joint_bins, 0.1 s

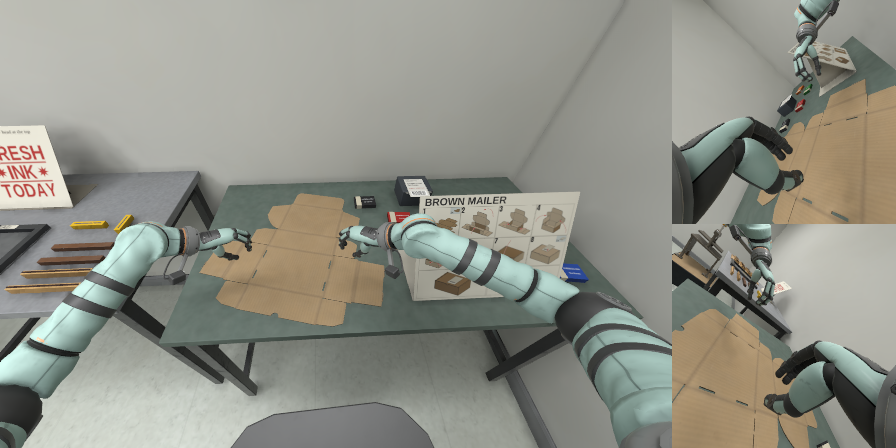R joints 40 47 -45 105 69 -44 13, 498 -90 153, 21 28 -94, 58 73 35, 25, tips 13 21 105, 18 58 105, 3 58 105. L joints 28 44 -19 94 102 -64 -24, 515 190 156, 18 -28 -94, -49 80 -34, 24, tips 13 -21 104, 18 -57 105, 4 -58 105. Torso joints 316. Base. Head -5 42. Camera 104 -16 648, 70 -7 -71, -10 -100 0

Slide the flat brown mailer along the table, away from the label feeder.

128 128 128 128 128 128 128 77 128 128 128 128 128 128 128 128 128 128 128 128 128 128 128 128 77 128 128 128 128 128 128 128 128 128 128 131 144 122 128 128
